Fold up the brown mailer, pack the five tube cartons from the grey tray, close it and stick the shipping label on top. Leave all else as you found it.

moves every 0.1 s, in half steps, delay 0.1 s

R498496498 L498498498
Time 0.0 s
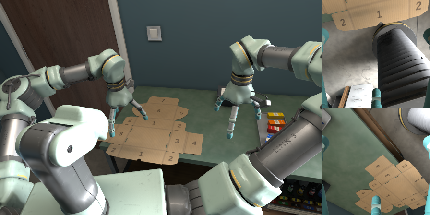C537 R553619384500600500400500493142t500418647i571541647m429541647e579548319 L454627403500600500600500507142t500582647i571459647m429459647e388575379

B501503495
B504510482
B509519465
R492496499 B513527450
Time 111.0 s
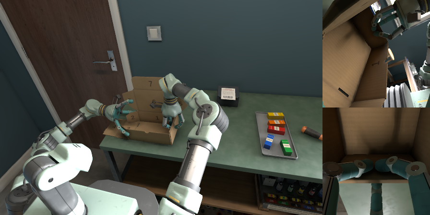C537 R500668436500600500573500568014t500485644i510503641m484510645e529605371 L451663451595510472510401497142t500595639i582453639m418453639e352667412

R507472495i498500502
R504488497i496498500m499501500 Lm503501502
Ri496498500
Rt500505498i494497497m507496497
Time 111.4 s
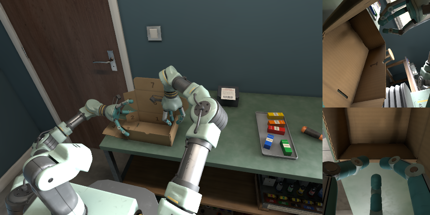C537 R501661436500600500573500568022t500479647i511506647m480512647e528601370 L451663451595510472510401497142t500595639i582453639m418452639e352667412

Rt500515493i484491489m519489490
Rt500504500i499500500m504498500
Rt500500502i503502503m499500503 Lm503501501
Rt500498504m497502505
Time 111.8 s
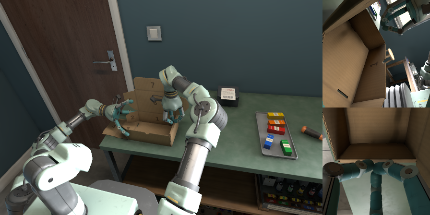C537 R501661436500600500573500568005t500487644i504502643m489506644e528601370 L451663451595510472510401497142t500595639i582453639m418452639e352667412

Rt500502501m501499502
Rt500504500m504498500 Li496501501m503501501
Rt500504498i496497498m506497497
R503502496t500511494i486492491m515492491
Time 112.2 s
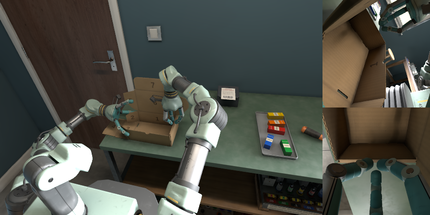C537 R501661436500600500573500568007t500488646i508505646m489506647e528601370 L451663451595510472510401497142t500595639i582453639m418452638e352667412

R504508497t500502500i497498499m503498499
R505516495t500506498i492496495m508496496
R503522496t500500501i499500499m501500500 Lm502501502
R501526496t500499502i503502502m499501502 Li497500502
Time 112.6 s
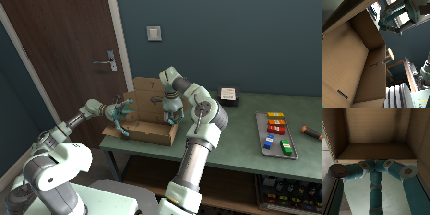C537 R501663436500600500573500568000t500491645i505503645m493504645e529603370 L451663451595510472510401497142t500595639i582453638m418452638e352667412

R501526496t500501500i499500500m501500500
R503530496t500502499i496498498m504498498 Li498501502
R502540498t500505497i492495495m509495494 Lm503502502
R504542499t500503499i495496497m507496496
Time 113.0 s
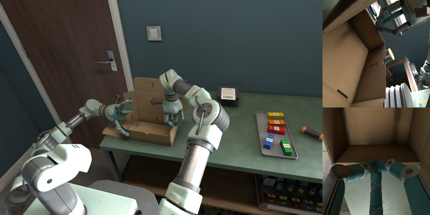C537 R501665435500600501573499568000t500493644i505504644m492504646e530604370 L451663451595510472510401497142t500595639i583452638m418453639e352667412

Ri495495497m507496496 Li496501503
Rt500505499i492493496m511494494 Lm502501501
Rt500506498i490492494m512493492
Rm513493492 Lm501500501
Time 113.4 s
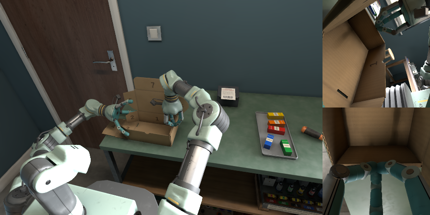C537 R500666435500600501573499568000t500495643i504505643m493504645e530604370 L451663451595510472510401497142t500595639i583452639m419453640e352667413

R506538501
Lt500501499i496501501m499499499
Ri490491494 Lt500507494i503497496m493496494
Lm492495493
Li505497495
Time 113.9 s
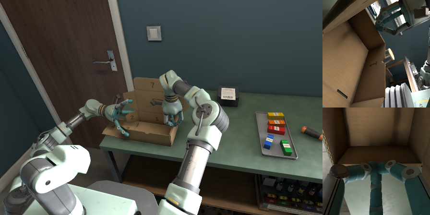C537 R500666435500600501573500568000t500495643i504505643m493504645e529604371 L451663450595510472510401497142t500600634i585450636m414450635e352667413

Lm497499498
hold
Li502499499
Rm513493492
L500500502
L477500507
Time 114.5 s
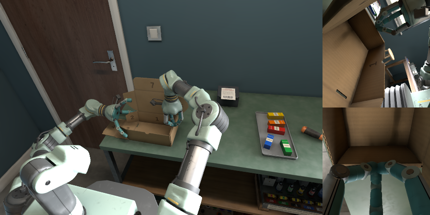C537 R500666435500600501573500568000t500495643i504505643m493504645e529604371 L451663450595510472510401497142t500602633i588449634m411449633e352667413

L447500517
L424498524
L418498527
R506524501 L416498527
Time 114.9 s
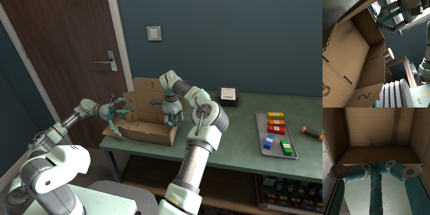C537 R500666435500600501573500568000t500495643i504505643m493504645e529604371 L439663454595510472510401497142t500602633i588449633m411449633e347665411

R508506501 L420500526t500498502i498502502m502501501
R506490501 L439502520509506507500t500489508i490506508m510505507
R504474499i490492494 L466504510520514513500t500488509i490506508m511506508
R497466494500512500500t500503498i494495496m508496495 L488504502530518518500t500488508i490506508m510506508
